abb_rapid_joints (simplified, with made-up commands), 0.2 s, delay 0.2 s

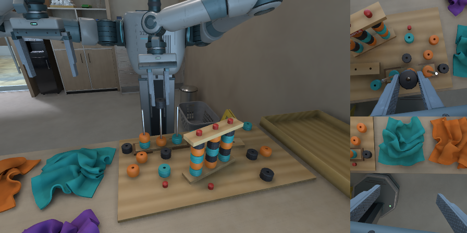R joints 104 68 -77 126 -70 107 -118, 434 -358 312, 0 0 -100, 0 -100 0, 128. L joints 111 15 -102 124 -91 80 -64, 485 2 214, 26 4 -97, 14 -99 0, 39. Torso joints 693. Base. Camera 1102 -14 495, -87 10 -48, 11 99 2
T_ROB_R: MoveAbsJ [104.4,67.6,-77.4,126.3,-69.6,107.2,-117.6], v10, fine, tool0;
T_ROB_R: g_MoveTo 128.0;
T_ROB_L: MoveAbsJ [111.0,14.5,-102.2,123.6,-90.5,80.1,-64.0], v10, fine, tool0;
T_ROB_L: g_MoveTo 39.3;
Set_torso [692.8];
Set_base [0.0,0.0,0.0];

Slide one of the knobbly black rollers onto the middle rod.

T_ROB_L: MoveAbsJ [109.9,14.2,-103.0,123.9,-92.2,79.7,-63.1], v40, fine, tool0;
T_ROB_L: g_MoveTo 29.7;
Set_base [0.1,-0.1,0.0];
